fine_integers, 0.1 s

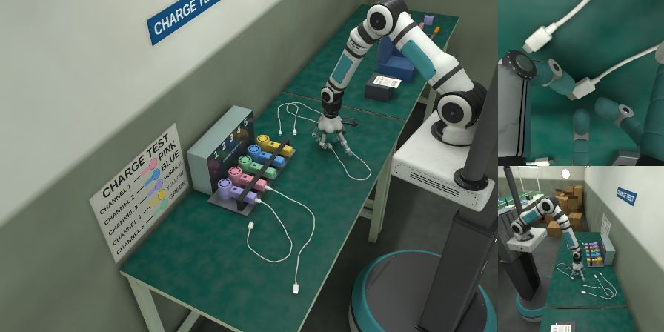R 551 -54 16, 1 0 -100, 49 87 0, 30, tips 0 -23 133, 111 -36 131, 13 18 133, -13 19 133, -111 -36 131. Base. Camera -248 1257 1218, 53 -54 -65, -75 -65 -7
55104,-5369,1571,7938,30338,28,2999,0,-2326,13256,11135,-3617,13062,1341,1837,13276,-1322,1879,13293,-11096,-3611,13095,0,0,0

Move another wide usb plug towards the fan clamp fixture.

54792,-5194,585,8127,30309,24,3008,0,-2348,13256,11308,-3676,12960,1290,1896,13275,-1332,1885,13287,-11286,-3690,12832,0,0,1
